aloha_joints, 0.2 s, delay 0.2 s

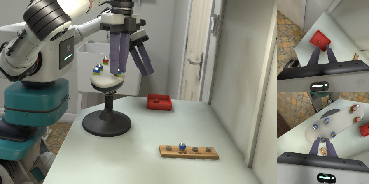R joints 134 46 -95 105 -53 108 -82, 357 -206 222, 0 0 -100, 56 83 0, 28. L joints 118 52 -90 128 90 -84 -52, 441 158 140, 50 -11 -86, 65 -61 45, 30. Torso joints 296. Base. Camera 461 -1227 450, -3 96 -28, 100 6 8
[2.060, 0.903, -1.564, 2.232, 1.567, -1.463, -0.899, 0.23, 2.338, 0.808, -1.651, 1.829, -0.920, 1.877, -1.438, 0.22, 0.296, 0.000, 0.000, 0.000]

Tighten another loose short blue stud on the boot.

[2.061, 0.903, -1.564, 2.231, 1.569, -1.464, -0.901, 0.23, 2.335, 0.801, -1.649, 1.821, -0.918, 1.885, -1.529, 0.00, 0.295, 0.000, 0.000, 0.000]
